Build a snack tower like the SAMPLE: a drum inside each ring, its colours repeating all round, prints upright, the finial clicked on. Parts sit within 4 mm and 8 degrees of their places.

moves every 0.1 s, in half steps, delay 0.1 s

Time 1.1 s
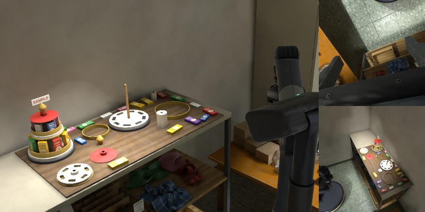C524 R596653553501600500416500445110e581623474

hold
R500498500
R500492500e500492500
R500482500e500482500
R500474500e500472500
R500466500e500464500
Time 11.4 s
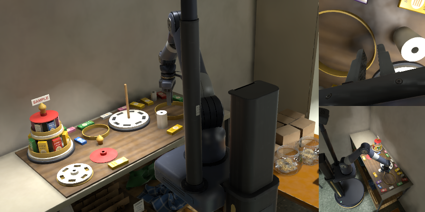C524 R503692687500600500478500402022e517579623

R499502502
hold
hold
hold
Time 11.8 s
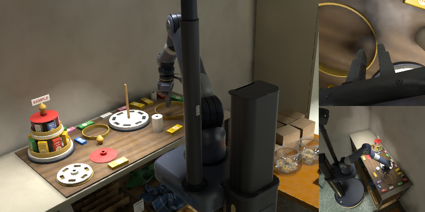C524 R502694688500600500480500402022e516580625

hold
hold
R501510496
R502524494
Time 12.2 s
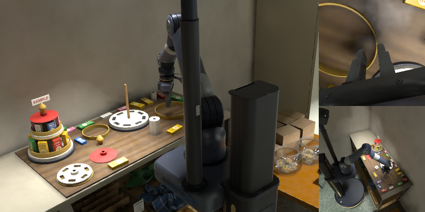C524 R502694688500600500480500402022e516580625

R503538490
R505548489
R505548491
R502544492
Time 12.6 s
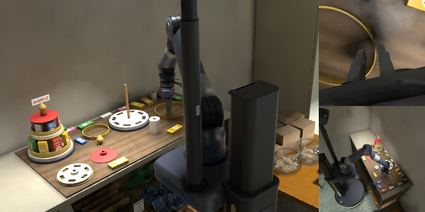C524 R502702687500600500480500402022e515583628

R501534496
R501528496
R501520498
R501514498
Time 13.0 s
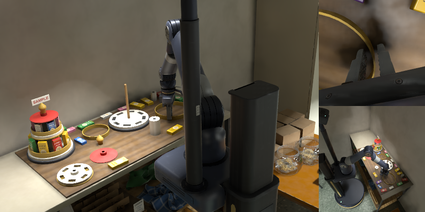C524 R502710686500600500480500402022e514588631

R500506500
hold
hold
hold
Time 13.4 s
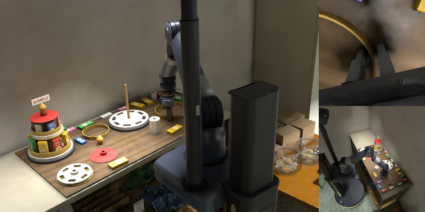C524 R502713686500600500480500402022e514589632

R502498499500500500478
hold
R501498498
hold
hold
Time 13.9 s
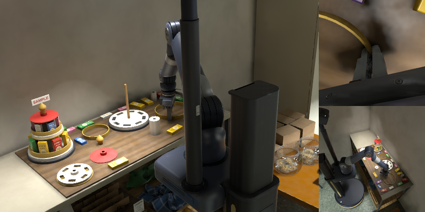C524 R502713686500600500480500402002e514589632

hold
R501490498500498500500
R501478498500496500500
R501452496500486500500
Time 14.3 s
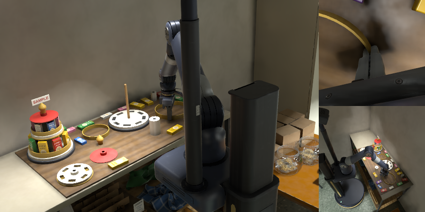C524 R502711686500600500481500402001e514589632

R502420494500470500500
R504396495500454500500
R504380495500440500500
R502378501500434500500
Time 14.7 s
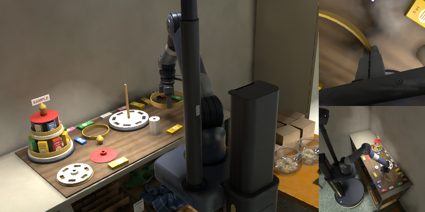C524 R503693685500600500509500400001e516580624

R498374508500430500500
R486384510500432500500
R467392513500432500500
R444420506500434500500
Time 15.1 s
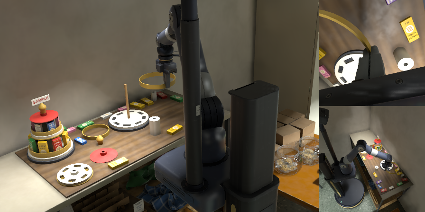C524 R500666687500600500557500418001e518570613

R418456494500434500500
R407498484500434500500
R408540480500436500500
R427576484500446500500
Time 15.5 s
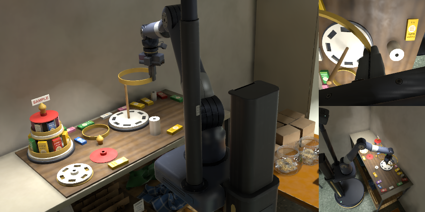C524 R483660686500600500590500456001e512570611

R453600490499462502500
R479612494499480502500
R495620496502492501500
R501614498502498501500
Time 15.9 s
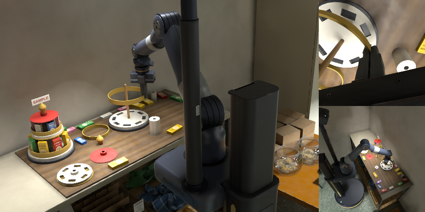C524 R473679684500600499598500480001e504577618

R502602499
R502574499
R502546499
R502522501
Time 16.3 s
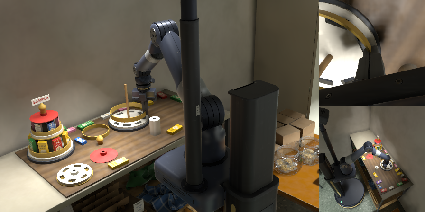C524 R473703684500600500598500481001e500587626

hold
hold
R501498498
hold
R501500498
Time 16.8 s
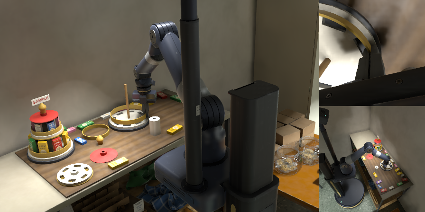C524 R473705684500600500598500481001e500589627

R501502498
R501506498498500499500
R501510498
R501510498
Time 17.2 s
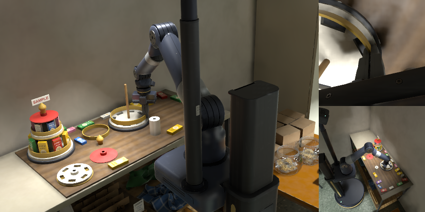C524 R473706684500600499598499481001e499589627

R501506498
hold
hold
R502500499499500502514
hold
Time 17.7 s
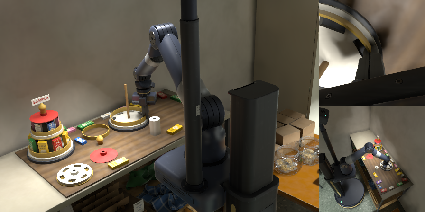C524 R473707684500600499598500481001e499590628

hold
hold
R501494498
R501484498
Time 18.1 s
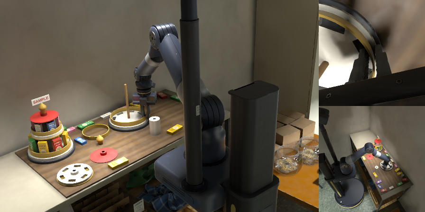C524 R473707684500600499598500481015e499590628

R502470501500504500500
R502456507500512500500
R500452519504528501500
R499460537505548504500
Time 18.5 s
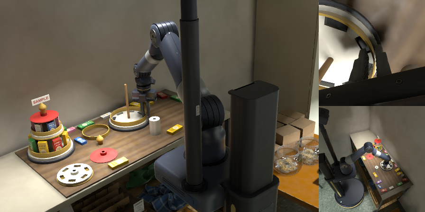C524 R473701685500600499597500476015e500588626

R499470552505562506500
R498480560504568507500
R496490561505570510500
R489496564505572510500
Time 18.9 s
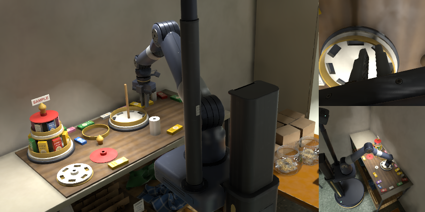C524 R473695695497600504578505438015e502589628

R481498561503572511500
R476502559503570511500
R469504553503570511500
R461506547502570513500
